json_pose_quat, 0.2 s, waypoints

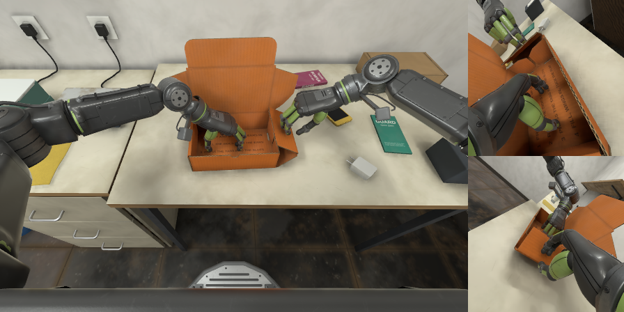R 481 -168 84, -1 27 -96, -4 96 27, 19, tips 16 32 122, 23 65 123, 6 67 123, -10 40 63, -21 39 58. L 476 28 16, 0 -1 -100, -13 99 -1, 72, tips 16 -2 124, 24 -90 125, 6 -86 124, -10 -41 64, -21 -39 58. Base. Head 0 55. Camera 91 -1 518, 57 0 -82, 0 -100 0
{"right": {"position": [0.481, -0.168, 0.084], "rotation": [0.000, 0.020, -0.990, -0.138], "gripper": 0.019, "thumb": [0.016, 0.032, 0.122], "index": [0.023, 0.065, 0.123], "middle": [0.006, 0.067, 0.123], "ring": [-0.010, 0.040, 0.063], "little": [-0.021, 0.039, 0.058]}, "left": {"position": [0.476, 0.028, 0.016], "rotation": [0.001, -0.066, 0.998, -0.004], "gripper": 0.072, "thumb": [0.016, -0.002, 0.124], "index": [0.024, -0.090, 0.125], "middle": [0.006, -0.086, 0.124], "ring": [-0.010, -0.041, 0.064], "little": [-0.021, -0.039, 0.058]}, "base": [0.000, 0.000, 0.000], "head": [0.001, 0.960]}

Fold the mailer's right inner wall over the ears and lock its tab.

{"right": {"position": [0.482, -0.145, 0.087], "rotation": [0.004, 0.021, -0.982, -0.188], "gripper": 0.000, "thumb": [0.017, 0.044, 0.119], "index": [0.022, 0.059, 0.123], "middle": [0.006, 0.061, 0.122], "ring": [-0.010, 0.040, 0.060], "little": [-0.020, 0.039, 0.056]}, "left": {"position": [0.474, 0.032, -0.002], "rotation": [-0.004, -0.065, 0.998, 0.005], "gripper": 0.068, "thumb": [0.015, -0.005, 0.125], "index": [0.024, -0.088, 0.125], "middle": [0.006, -0.089, 0.125], "little": [-0.021, -0.039, 0.059]}, "head": [-0.001, 0.958]}
